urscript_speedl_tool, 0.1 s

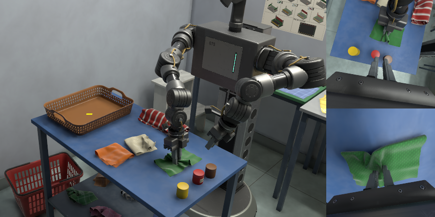R 123 932 1300, 10 99 -9, 68 0 73, 15. L 233 765 1178, -31 91 29, 66 -1 75, 14. Base. Camera 947, 3 47 88, 100 -7 0

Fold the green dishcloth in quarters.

speedl(in_tool([-0.006, 0.002, 0.010, 0.03, -0.01, -0.02]), a=5) # right
rq_move(172) # right
speedl(in_tool([0.000, 0.000, 0.000, 0.00, 0.00, 0.00]), a=5) # left
rq_move(223) # left
set_base([0.000, 0.000, 0.00])
